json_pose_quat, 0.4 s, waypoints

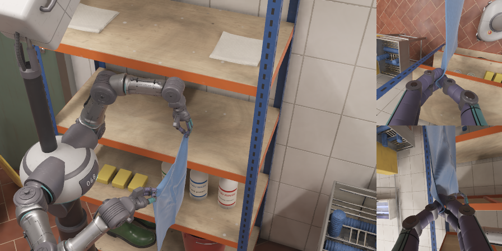R 380 -79 1248, 24 89 -39, -96 26 0, 0, tips 0 -1 97, 8 2 98, -8 0 97. L 380 190 1249, 25 1 -97, -97 -4 -25, 0, tips 0 3 97, 8 -1 99, -8 -1 98. Camera 796 -934 2342, -26 70 -66, 94 35 1
{"right": {"position": [0.380, -0.079, 1.248], "rotation": [0.440, -0.505, 0.662, 0.335], "gripper": 0.000, "thumb": [0.000, -0.001, 0.097], "index": [0.008, 0.002, 0.098], "middle": [-0.008, 0.000, 0.097]}, "left": {"position": [0.380, 0.190, 1.249], "rotation": [0.090, -0.717, 0.686, -0.085], "gripper": 0.000, "thumb": [0.000, 0.003, 0.097], "index": [0.008, -0.001, 0.099], "middle": [-0.008, -0.001, 0.098]}}

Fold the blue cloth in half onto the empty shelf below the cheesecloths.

{"right": {"position": [0.380, -0.079, 1.211], "rotation": [0.440, -0.506, 0.662, 0.335], "gripper": 0.001, "thumb": [0.000, 0.015, 0.086], "index": [0.008, -0.013, 0.090], "middle": [-0.008, -0.013, 0.090]}, "left": {"position": [0.380, 0.190, 1.212], "thumb": [0.000, -0.013, 0.088], "index": [0.008, 0.013, 0.091], "middle": [-0.008, 0.011, 0.092]}}
